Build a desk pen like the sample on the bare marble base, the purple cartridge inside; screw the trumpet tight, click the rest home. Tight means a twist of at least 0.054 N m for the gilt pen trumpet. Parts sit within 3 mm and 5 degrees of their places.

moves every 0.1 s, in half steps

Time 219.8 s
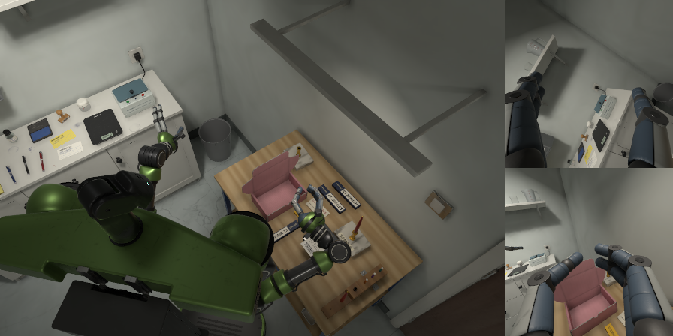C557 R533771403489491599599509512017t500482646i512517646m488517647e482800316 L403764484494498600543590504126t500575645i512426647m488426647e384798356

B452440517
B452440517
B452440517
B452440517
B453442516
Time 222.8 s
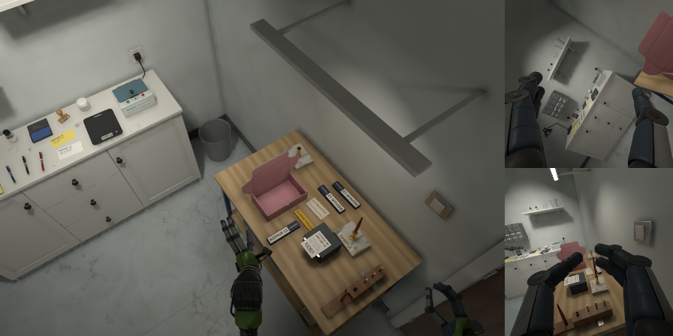C557 R621772317465491593593509535017t500482646i512517646m488517647e589800222 L475764365471498596541590514126t500575645i512426647m488426647e483798238

hold
hold
R497520503500498500500
R490544513500496497500
R485580527499494496500
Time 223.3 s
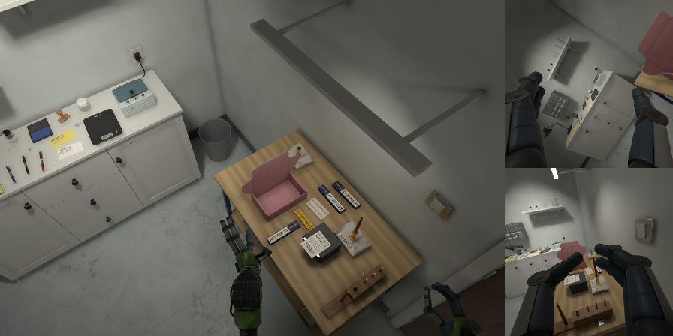C557 R620775318465491593593509536017t500482646i512517646m488517647e589800222 L475764365471498596541590514126t500575645i512426647m488426647e483798238

R479606536497492494500
R477628544497490494500
R475638546497488494500
R474642547496488493500
R473642546497488492500
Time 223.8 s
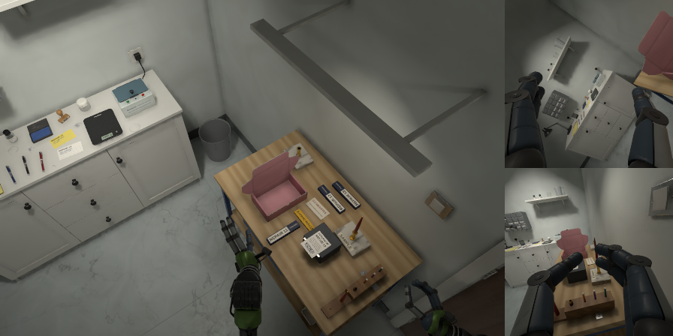C557 R615801327458493590590506543017t500482646i512517646m488517647e593800225 L475764365471498596541590514126t500575645i512426647m488426647e483798238

R473642546497488492500
R473642546497488492500
R475640546496488493500
R475634546496488493500
R478620540496490493500
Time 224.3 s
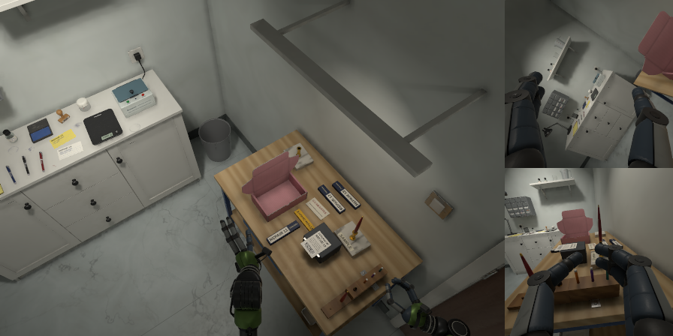C557 R610831337449496586586502551017t500482646i512517646m488517647e603799237 L475764365471498596541590514126t500575645i512426647m488426647e483798238

R481604534496492493500
R485578524497494494500
R489552514
R492526506
R496510501
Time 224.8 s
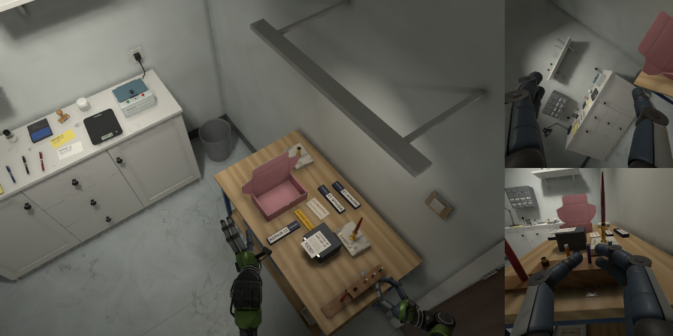C557 R607847343446499584584500554017t500482646i512517646m488517647e612795250 L475764365471498596541590514126t500575645i512426647m488426647e483798238

hold
hold
hold
R489502514499498499500
R479504527
